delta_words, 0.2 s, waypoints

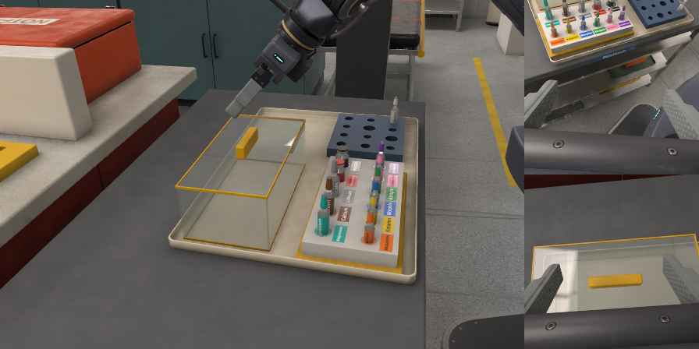R -38 282 736, -63 76 18, 27 0 96, 106. L 422 206 481, -50 66 56, 70 -8 71, 110. Camera 1287, -2 51 86, 100 4 0

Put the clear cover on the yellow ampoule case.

R down 15 ccw 1 L right 1 tipaway 0
